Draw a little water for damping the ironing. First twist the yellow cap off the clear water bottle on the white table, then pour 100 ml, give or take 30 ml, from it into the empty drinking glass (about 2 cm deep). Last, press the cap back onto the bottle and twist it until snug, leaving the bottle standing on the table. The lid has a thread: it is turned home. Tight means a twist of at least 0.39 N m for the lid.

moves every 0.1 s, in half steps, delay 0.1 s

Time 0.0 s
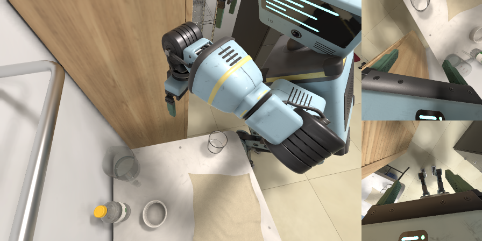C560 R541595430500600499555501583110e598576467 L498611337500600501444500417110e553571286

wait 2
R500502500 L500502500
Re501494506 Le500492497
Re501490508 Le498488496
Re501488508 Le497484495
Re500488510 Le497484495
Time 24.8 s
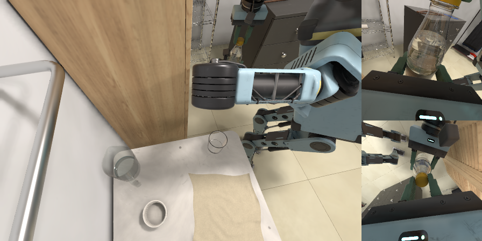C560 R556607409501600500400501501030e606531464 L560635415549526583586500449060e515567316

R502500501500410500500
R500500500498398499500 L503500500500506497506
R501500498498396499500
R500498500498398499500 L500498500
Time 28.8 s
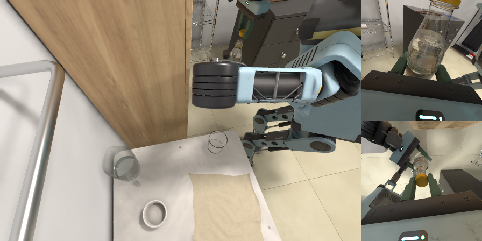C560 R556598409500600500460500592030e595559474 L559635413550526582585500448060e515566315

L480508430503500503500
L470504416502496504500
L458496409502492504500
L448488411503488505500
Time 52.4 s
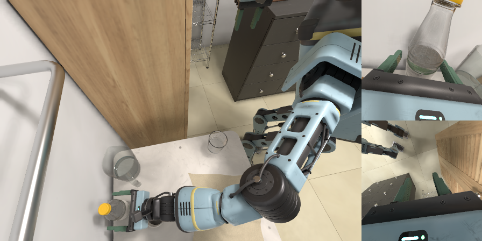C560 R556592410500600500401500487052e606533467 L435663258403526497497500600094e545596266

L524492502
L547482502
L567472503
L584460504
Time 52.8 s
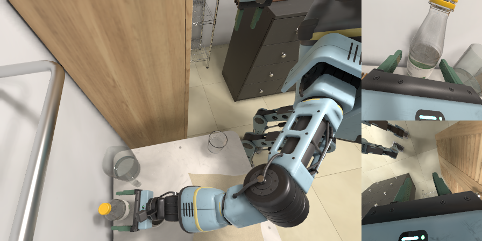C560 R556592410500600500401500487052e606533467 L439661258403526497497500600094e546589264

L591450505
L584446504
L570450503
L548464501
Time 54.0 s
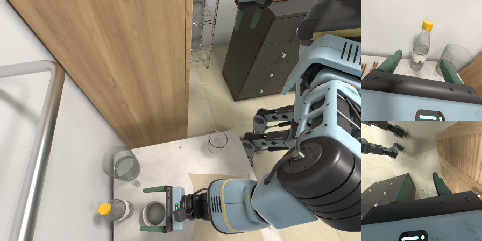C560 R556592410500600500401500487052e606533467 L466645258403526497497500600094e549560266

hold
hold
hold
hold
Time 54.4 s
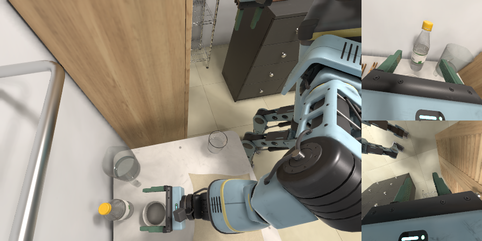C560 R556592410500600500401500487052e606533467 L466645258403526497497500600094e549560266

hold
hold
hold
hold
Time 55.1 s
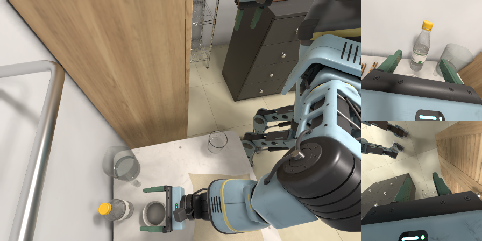C560 R556592410500600500401500487052e606533467 L466645258403526497497500600094e549560266

done
